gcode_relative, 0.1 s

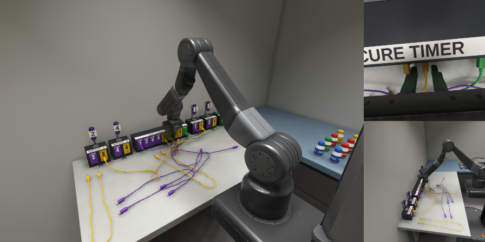R 686 1 49, 23 0 -97, 0 -100 0, 27. Base. Camera -173 452 585, 78 -48 -40, -53 -85 -2

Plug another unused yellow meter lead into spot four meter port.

G91 G1 X-10.4 Y11.6 Z5.7 A0.0 B0.0 C1.0 S26.8
